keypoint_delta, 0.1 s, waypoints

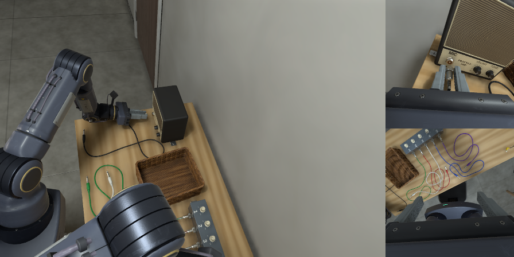R -10 507 72, 0 100 0, -9 0 -100, 110. L -78 973 737, 93 27 23, 30 -26 -92, 17. Base. Camera 1791, 12 81 57, 99 -15 0

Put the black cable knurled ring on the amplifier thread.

R500500500500500501500500501 L517500506498503508503499493 B500500500
